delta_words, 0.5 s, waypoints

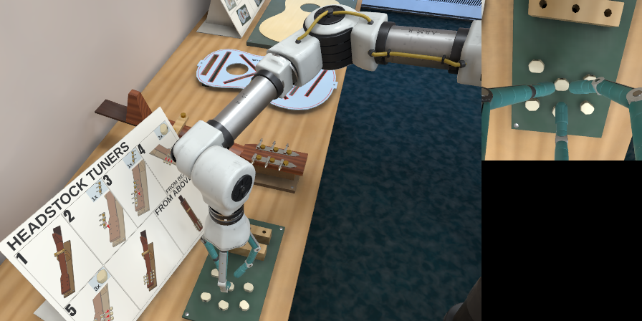R -24 777 468, 0 100 0, 77 0 -64, 20, tips 0 -16 199, 14 8 199, -14 8 199. Base. Camera 1668, 0 69 72, 100 0 0

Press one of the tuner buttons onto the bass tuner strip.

R down 23 tipaway 0 open 2t500498501i501501500m499501500 B500501500
